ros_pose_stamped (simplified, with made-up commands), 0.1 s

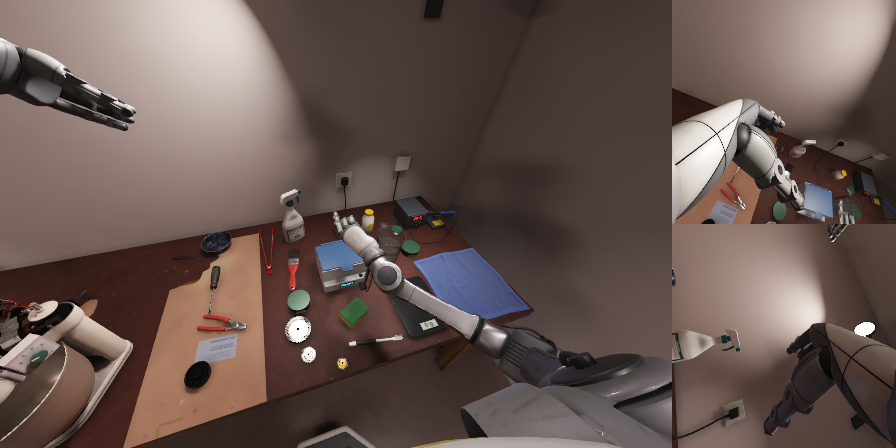R 659 -219 309, 93 -23 -30, 37 66 66, 74, tips 9 -10 133, 16 112 134, 6 47 80, -11 43 71. L 644 213 705, 17 -76 -63, -86 -43 28, 104, tips 9 10 133, 25 -112 135, 7 -113 135, -11 -113 131. Camera 136 -23 817, 71 -21 -67, -28 -96 0
right_pose: {position: {x: 0.6588, y: -0.2193, z: 0.3086}, orientation: {x: 0.386, y: 0.707, z: 0.152, w: 0.572}}
right_gripper: {position: 0.0737}
right_thumb: {thumb_x: 0.0087, thumb_y: -0.0102, thumb_z: 0.1330}
right_index: {index_x: 0.0163, index_y: 0.1123, index_z: 0.1342}
right_middle: {middle_x: 0.0064, middle_y: 0.0471, middle_z: 0.0800}
right_ring: {ring_x: -0.0106, ring_y: 0.0435, ring_z: 0.0713}
left_pose: {position: {x: 0.6439, y: 0.2126, z: 0.7045}, orientation: {x: 0.796, y: -0.423, z: 0.283, w: 0.328}}
left_gripper: {position: 0.1037}
left_thumb: {thumb_x: 0.0088, thumb_y: 0.0099, thumb_z: 0.1331}
left_index: {index_x: 0.0249, index_y: -0.1125, index_z: 0.1348}
left_middle: {middle_x: 0.0065, middle_y: -0.1125, middle_z: 0.1353}
left_ring: {ring_x: -0.0114, ring_y: -0.1132, ring_z: 0.1313}

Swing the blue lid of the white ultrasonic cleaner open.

right_pose: {position: {x: 0.6479, y: -0.2176, z: 0.2613}, orientation: {x: 0.536, y: 0.656, z: 0.199, w: 0.493}}
right_gripper: {position: 0.0735}
right_thumb: {thumb_x: 0.0088, thumb_y: -0.0099, thumb_z: 0.1331}
right_index: {index_x: 0.0163, index_y: 0.1123, index_z: 0.1338}
right_middle: {middle_x: 0.0062, middle_y: 0.0468, middle_z: 0.0805}
right_ring: {ring_x: -0.0106, ring_y: 0.0435, ring_z: 0.0712}
left_pose: {position: {x: 0.6439, y: 0.2127, z: 0.7046}, orientation: {x: 0.796, y: -0.423, z: 0.283, w: 0.328}}
